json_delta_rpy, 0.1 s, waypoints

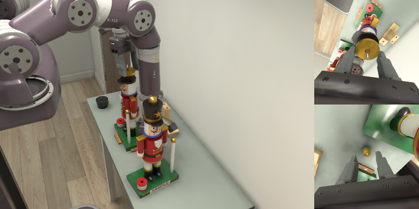R 408 -130 59, 0 -1 -100, -75 -66 1, 42. L 385 1 317, 6 -13 -99, 93 37 1, 52. Base. Camera 116 -797 780, 34 73 -59, 91 -42 1

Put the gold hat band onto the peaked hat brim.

{"right": {"position": {"x": 0.6, "y": 0.5, "z": 0.0}, "rotation": {"roll": -0.2, "pitch": 0.2, "yaw": -0.6}}, "left": {"position": {"x": 0.2, "y": 0.2, "z": -14.2}, "rotation": {"roll": -0.3, "pitch": 0.2, "yaw": -0.5}, "grip": 0.52}, "base": {"forward": 0.1, "left": 0.4, "turn_left": 0.0}}
